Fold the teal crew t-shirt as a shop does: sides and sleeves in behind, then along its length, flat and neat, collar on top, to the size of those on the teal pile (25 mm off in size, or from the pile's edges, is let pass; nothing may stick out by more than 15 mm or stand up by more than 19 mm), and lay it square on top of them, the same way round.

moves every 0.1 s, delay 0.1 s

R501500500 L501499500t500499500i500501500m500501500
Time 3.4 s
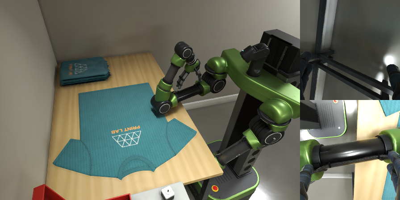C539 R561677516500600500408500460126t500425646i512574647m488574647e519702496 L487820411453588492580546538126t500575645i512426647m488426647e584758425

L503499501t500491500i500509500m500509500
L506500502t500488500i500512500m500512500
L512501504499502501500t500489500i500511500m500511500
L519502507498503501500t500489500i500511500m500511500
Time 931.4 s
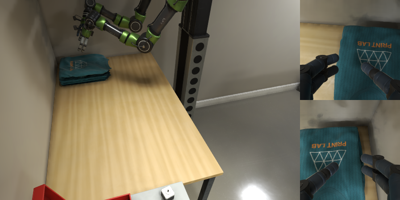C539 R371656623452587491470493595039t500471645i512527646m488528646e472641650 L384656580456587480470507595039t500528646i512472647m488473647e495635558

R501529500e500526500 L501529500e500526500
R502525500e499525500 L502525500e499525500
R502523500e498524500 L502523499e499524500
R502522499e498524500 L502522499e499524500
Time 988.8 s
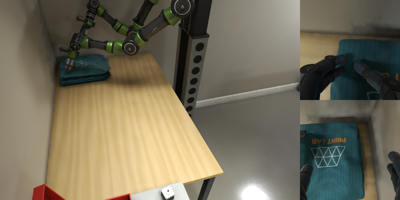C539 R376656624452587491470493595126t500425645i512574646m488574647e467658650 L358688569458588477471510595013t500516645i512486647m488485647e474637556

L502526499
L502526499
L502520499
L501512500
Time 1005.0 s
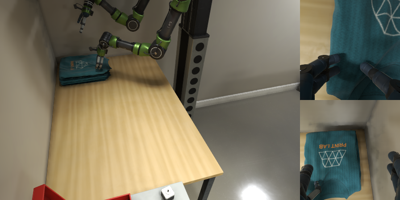C539 R376636624452587491471493595126t500425645i512574646m488574647e467638650 L405691586467593484470505595033t500527645i512476647m488476647e513643556

L474463489498500503500
L469466488498500503500
L467470487498500503500
L469477488498501503500
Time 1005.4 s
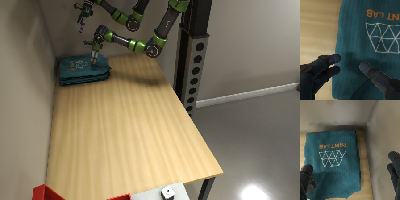C539 R376636624452587491471493595126t500425645i512574646m488574647e467638650 L397679582464592482470506595033t500526645i512476647m488476647e506640556

L471482488499501503500
L473486489499500503500
L473487489
L473489490500500503500
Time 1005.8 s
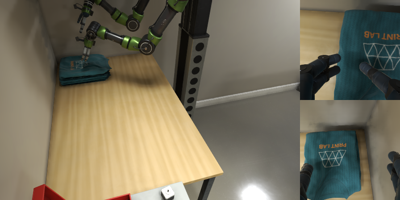C539 R376636624452587491471493595126t500425645i512574646m488574647e467638650 L386672578461590481470507595032t500526645i512476647m488476647e497636556

L472490489500500503500
L472491490499500503500
L472492490
L472494490499500502500
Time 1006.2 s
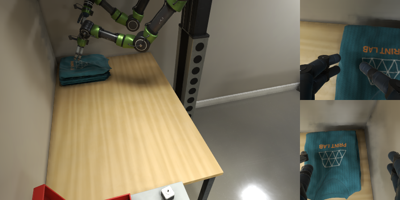C539 R376636624452587491471493595126t500425645i512574646m488574647e467638650 L375669575458589480470507595032t500526645i512476647m488476647e489631556

L474496490500500502500
L483497493500500502500
L493498496
hold
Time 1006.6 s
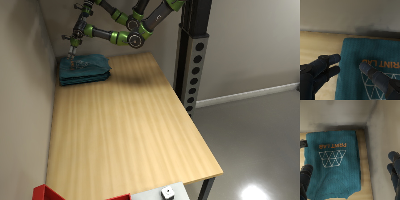C539 R376636624452587491471493595126t500425645i512574646m488574647e467638650 L366667572457588479469507595032t500526645i512476647m488476647e481625555

hold
hold
R501500499 L501500500
R501505499e498504500 L501504500e498503500
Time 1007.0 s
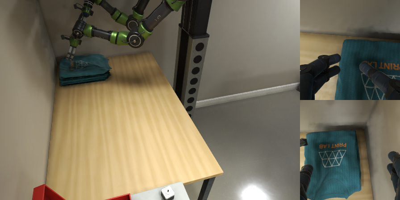C539 R376636624452587491471493595126t500425645i512574646m488574647e467638650 L365667571456587479469507595032t500526645i512476647m488476647e481625555

R501512499e498512500 L501512500e498512500
R501521500e499521500 L502522499e499520500
R501528500e501525500 L502528499e499524500
R501529500e501526500 L501529499e499524500
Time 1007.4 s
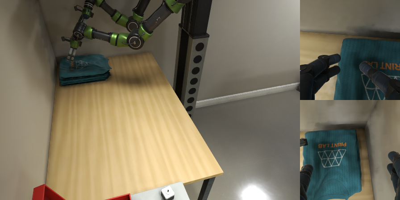C539 R376642624452587491470493595126t500425645i512574646m488574647e468644650 L365673572456588479469507595032t500526645i512476647m488476647e481631555

R502528499e501526500 L501528499e499524500
R502524499e499525500 L501525500e498524500
R502519499e496524499 L502519500e498524500
R501511499e495516499 L502511500e498517500
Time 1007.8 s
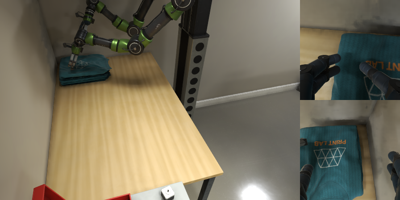C539 R376651624452587491470493595126t500425645i512574646m488574647e468651650 L365682571456588479469507595032t500526645i512476647m488476647e481637555

hold
hold
hold
L494501497
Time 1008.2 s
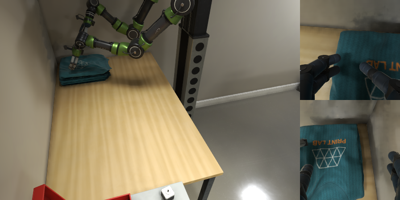C539 R376654624452587491470493595126t500425645i512574646m488574647e467655650 L365684572456587480470507595032t500526645i512476647m488476647e481642555

L486502494
L481503493500501501500
L482504493
L486506494
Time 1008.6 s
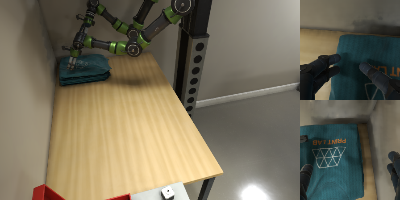C539 R376654624452587491471493595126t500425645i512574646m488574647e467655650 L360686570456587480470507595032t500526645i512476647m488476647e476637555

L491506496
L495508498
L499510499
L500513499
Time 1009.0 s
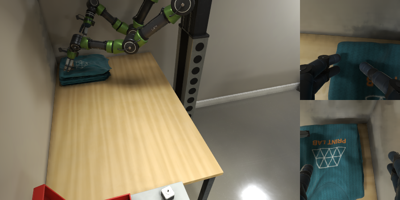C539 R376654624452587491471493595126t500425645i512574646m488574647e467655650 L356689569456587480470507595032t500526645i512476647m488476647e473634555

L500515499
L501516499
L501515499
L502513499
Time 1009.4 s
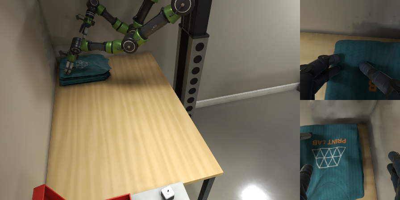C539 R376654624452587491471493595126t500425645i512574646m488574647e467655650 L356693569455587480470507595032t500526645i512476647m488476647e472633555

L501509499
hold
L502501500
Lm500499500
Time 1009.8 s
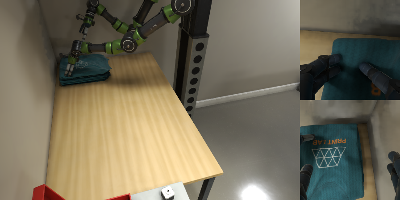C539 R376654624452587491471493595126t500425645i512574646m488574647e467655650 L356697569455587480470507595032t500525645i512476647m488476647e471632555

hold
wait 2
L503500500
L504500500
L505500501
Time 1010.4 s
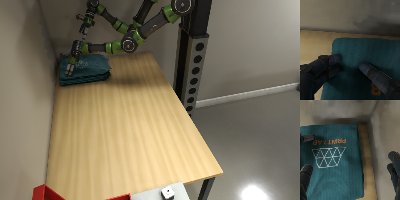C539 R376654624452587491470493595126t500425645i512574646m488574647e467655650 L356698569455587480470507595033t500525645i512476647m488475647e472633555

L506500502
L507500502
L507499502
L506499502
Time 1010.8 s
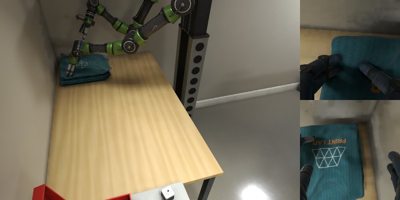C539 R376654624452587491470493595126t500425645i512574646m488574647e467655650 L357698570455587480470507595033t500525645i512476647m488475647e474635555

L505499502
Lt500501501
Lm500501500
L502499500
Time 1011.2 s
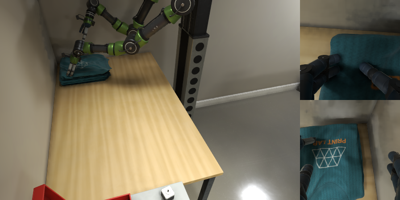C539 R376654624452587491470493595126t500425645i512574646m488574647e467655650 L359698570455587480470507595033t500526645i512476647m488475647e474636555

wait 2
L502497500
L502495500500499499500t500500499
L502491500
L502488499
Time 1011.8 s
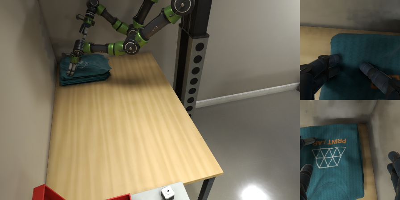C539 R376654624452587491470493595126t500425645i512574646m488574647e467655650 L359697571456587480470507595033t500526646i512476647m488475647e475636555

L502485499
L502483499
L502480500
L504478500
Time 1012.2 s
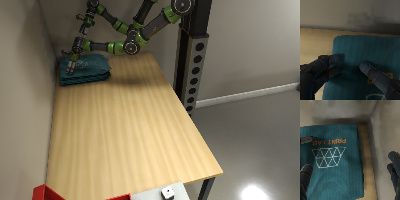C539 R376654624452587491471493595126t500425645i512574646m488574647e467655650 L359691571456588479470507595033t500526645i512476647m488476647e475636555

L506474500
L508470500
L510466501
L511462501
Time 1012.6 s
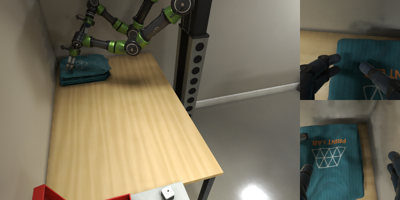C539 R376654624452587491470493595126t500425645i512574646m488574647e467655650 L361681571456587479470507595033t500526645i512476647m488476647e477638555

L512458502
L512458501
L510471501
L506485500
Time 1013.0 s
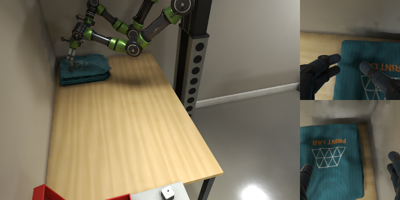C539 R376654624452587491470493595126t500425645i512574646m488574647e467655650 L364669572456587479470507595033t500526645i512476647m488476647e478639556

hold
hold
hold
L502498499t500504500i500495500m500495500
L503496499t500513500i500487500m500487500
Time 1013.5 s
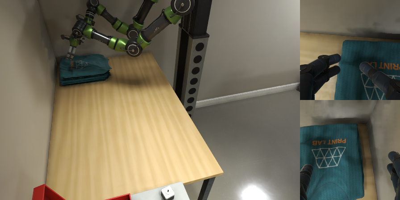C539 R376654624452587491470493595126t500425645i512574646m488574647e467655650 L365667572456588479470507595033t500526645i512476647m488476647e478639556

L505492499t500520500i500480500m500479500
L507488498t500525500i500475500m500475500
L509483498t500527500i500473500m500473500
L510480497t500527500i500472499m500472499
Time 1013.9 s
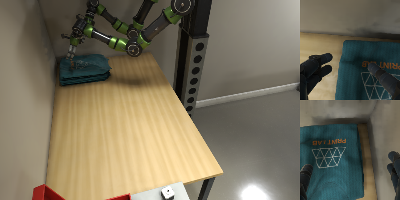C539 R376654624452587491470493595126t500425645i512574646m488574647e467655650 L366665572456587479470507595070t500545646i512457647m488457647e479640556

L511478497t500518501i500478499m500478499
L511478497t500513499
L511478497
L511479497500500501500
